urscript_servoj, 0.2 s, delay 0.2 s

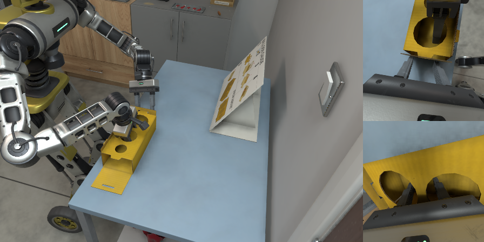R joints 33 49 -46 114 -112 82 55, 388 -160 823, 6 34 -94, -8 -94 -34, 48. L joints 44 20 -58 105 55 -73 144, 417 -56 864, 16 -57 -80, -95 11 -28, 51. Torso joints 394. Base. Camera 637 -871 1537, -7 76 -65, 99 14 6
servoj([0.5839, 0.8489, -0.8098, 1.9978, -1.9628, 1.4291, 0.9561]) # right
rq_move(143) # right
servoj([0.7704, 0.3495, -1.0200, 1.8317, 0.9593, -1.2727, 2.5156]) # left
rq_move(138) # left
set_torso([0.394])
set_base([0.000, 0.000, 0.0000])

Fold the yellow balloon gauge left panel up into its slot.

servoj([0.5614, 0.8490, -0.8135, 1.9741, -1.9659, 1.3949, 0.9292]) # right
rq_move(139) # right
servoj([0.7785, 0.3149, -1.0299, 1.8099, 0.9464, -1.2766, 2.5223]) # left
set_torso([0.393])
set_base([0.000, 0.000, 0.0001])
